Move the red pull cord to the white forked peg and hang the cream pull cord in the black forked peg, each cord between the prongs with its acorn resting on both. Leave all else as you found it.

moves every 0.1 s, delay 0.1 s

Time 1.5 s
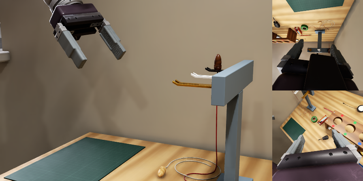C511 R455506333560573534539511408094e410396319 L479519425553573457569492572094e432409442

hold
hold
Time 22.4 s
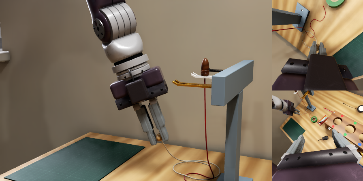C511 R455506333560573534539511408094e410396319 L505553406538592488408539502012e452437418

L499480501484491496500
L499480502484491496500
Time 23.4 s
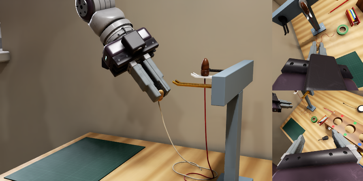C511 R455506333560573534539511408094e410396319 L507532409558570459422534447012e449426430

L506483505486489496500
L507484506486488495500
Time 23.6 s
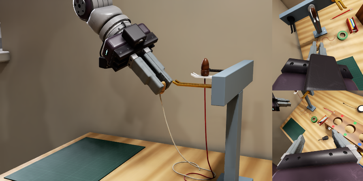C511 R455506333560573534539511408094e410396319 L508529410562566457426530440012e449425432

L508485506486488494500
L509485506486489493500
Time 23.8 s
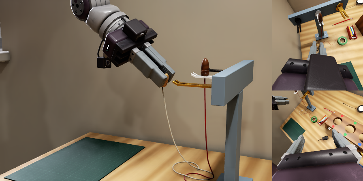C511 R455506333560573534539511408094e410396319 L509526411568560457433526431012e448426433

L510486507487489493500
L510487507487489492500
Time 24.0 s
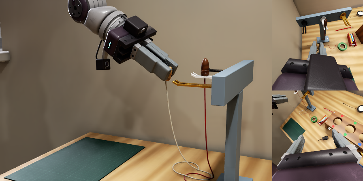C511 R455506333560573534539511408094e410396319 L512522413575550457442521422012e448427434

L511488507487489491500
L511489507487489490500
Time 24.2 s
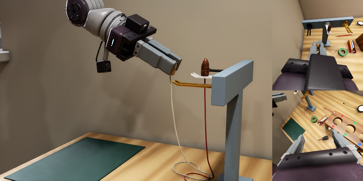C511 R455506333560573534539511408094e410396319 L514520414580544459447518417012e449429435

L512489508487490490500
L511490508488490490500
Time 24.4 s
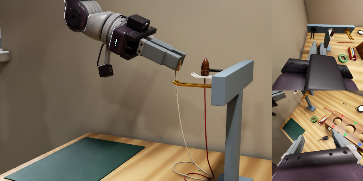C511 R455506333560573534539511408094e410396319 L517518415586534462455513412012e450432435

L511491507489491491500
L508493505491493493500
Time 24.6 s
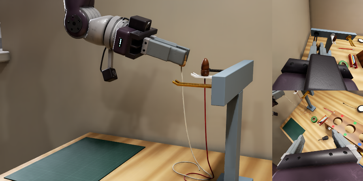C511 R455506333560573534538511408094e410396319 L519516417590526465462508408012e451435435

L505495504494495495500
L503497503497497497500
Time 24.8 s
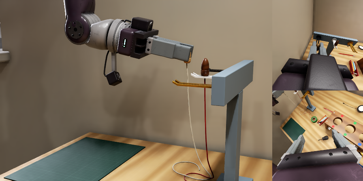C511 R455506333560573534538511408094e410396319 L521515418593519468467504406012e452437434

hold
hold
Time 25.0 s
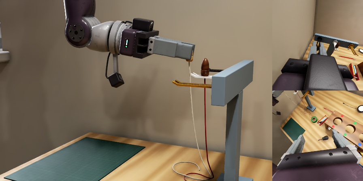C511 R455506333560573534539511408094e410396319 L522515419594517469468503405012e452438434

hold
hold
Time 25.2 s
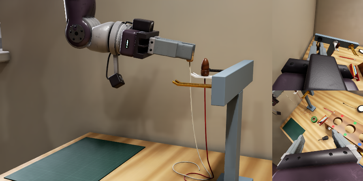C511 R455506333560573534539511408094e410396319 L522515419594517469468503405012e452438434

L503500497
L508501495
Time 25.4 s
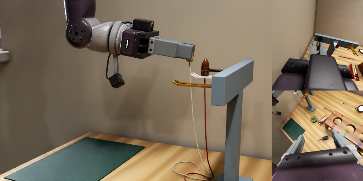C511 R455506333560573534539511408094e410396319 L522515418594517469468503405012e452438434

L511502493
L512503493
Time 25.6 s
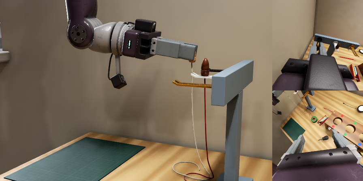C511 R455506333560573534538511408094e410396319 L525516417594517469468503405012e453439433

L511502494
L510501494
